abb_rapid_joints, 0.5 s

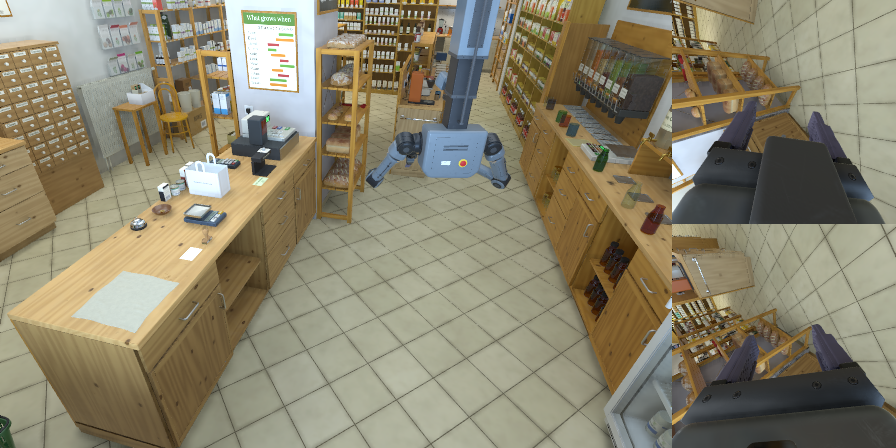R joints 17 34 -44 128 11 -83 -47, 504 -144 990, 74 -1 -67, -67 1 -74, 76. L joints 20 26 -36 124 -41 -85 -6, 507 108 991, 74 -1 -67, -67 0 -74, 76. Torso joints 448. Base. Camera -1998 721 2050, 84 -4 -54, -3 -100 2
T_ROB_R: MoveAbsJ [16.7,34.2,-44.1,127.8,11.0,-83.0,-47.0], vmax, fine, tool0;
T_ROB_R: g_MoveTo 75.5;
T_ROB_L: MoveAbsJ [20.3,26.2,-36.0,124.3,-40.6,-85.3,-6.1], vmax, fine, tool0;
T_ROB_L: g_MoveTo 75.6;
Set_torso [447.8];
Set_base [0.0,0.0,0.0];

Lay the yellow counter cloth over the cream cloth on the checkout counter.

T_ROB_R: MoveAbsJ [16.4,33.9,-43.5,127.7,10.9,-82.9,-47.5], vmax, fine, tool0;
T_ROB_L: MoveAbsJ [20.5,26.1,-36.1,124.0,-40.6,-85.3,-6.1], vmax, fine, tool0;
Set_base [89.8,-48.2,-5.7];
